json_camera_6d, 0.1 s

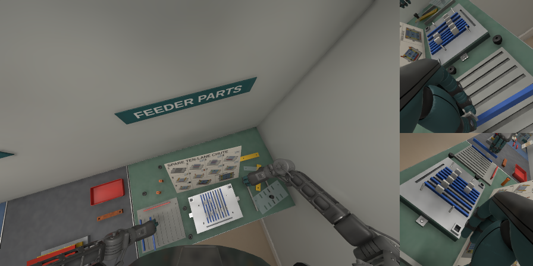R 297 275 805, 0 36 93, -93 35 -13, 42, tips 15 19 124, 21 75 125, 4 76 125, -12 76 122. L -265 516 756, -10 39 92, -95 24 -20, 2, tips 15 -39 124, 21 -55 125, 4 -56 125, -13 -51 122. Base. Head 0 69. Camera 992, 0 -36 -93
{"right": {"position": [0.297, 0.275, 0.805], "rotation": [0.377, 0.863, -0.335, -0.926, 0.353, -0.134], "gripper": 0.042, "thumb": [0.015, 0.019, 0.124], "index": [0.021, 0.075, 0.125], "middle": [0.004, 0.076, 0.125], "ring": [-0.012, 0.076, 0.122]}, "left": {"position": [-0.265, 0.516, 0.756], "rotation": [0.294, 0.892, -0.343, -0.951, 0.236, -0.200], "gripper": 0.002, "thumb": [0.015, -0.039, 0.124], "index": [0.021, -0.055, 0.125], "middle": [0.004, -0.056, 0.125], "ring": [-0.013, -0.051, 0.122]}, "base": [0.000, 0.000, 0.000], "head": [0.000, 1.201]}

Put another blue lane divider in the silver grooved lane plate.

{"right": {"position": [0.297, 0.275, 0.805], "rotation": [0.377, 0.863, -0.335, -0.926, 0.353, -0.134], "gripper": 0.042, "thumb": [0.015, 0.018, 0.124], "index": [0.021, 0.075, 0.125], "middle": [0.004, 0.076, 0.125], "ring": [-0.012, 0.076, 0.122]}, "left": {"position": [-0.233, 0.505, 0.760], "rotation": [0.298, 0.890, -0.346, -0.951, 0.245, -0.189], "gripper": 0.000, "thumb": [0.015, -0.044, 0.123], "index": [0.021, -0.052, 0.124], "middle": [0.004, -0.055, 0.124], "ring": [-0.013, -0.051, 0.122]}, "base": [0.000, 0.000, 0.000], "head": [0.002, 1.198]}
